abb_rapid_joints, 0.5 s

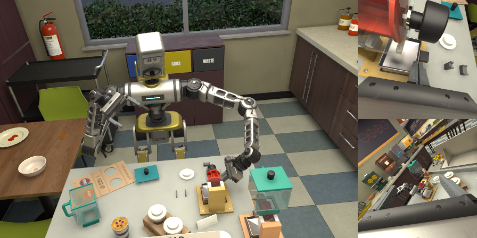R joints 50 21 -3 144 -117 92 47, 377 -86 413, 66 74 -16, 62 -65 -44, 110. L joints 65 64 -81 77 -51 69 -91, 461 288 54, 1 -70 -71, -100 -1 0, 2. Torso joints 347. Base. Camera 1383 111 1043, -83 1 -56, 5 100 -6
T_ROB_R: MoveAbsJ [49.6,21.0,-3.2,143.9,-117.4,92.2,46.7], vmax, fine, tool0;
T_ROB_R: g_MoveTo 110.0;
T_ROB_L: MoveAbsJ [65.3,63.9,-81.1,77.4,-50.9,69.2,-91.1], vmax, fine, tool0;
T_ROB_L: g_MoveTo 1.7;
Set_torso [347.0];
Set_base [0.0,0.0,0.0];

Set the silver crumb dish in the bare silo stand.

T_ROB_L: MoveAbsJ [63.6,62.8,-81.0,75.4,-50.2,68.7,-93.3], vmax, fine, tool0;
T_ROB_L: g_MoveTo 0.0;
Set_base [-0.1,0.0,0.0];
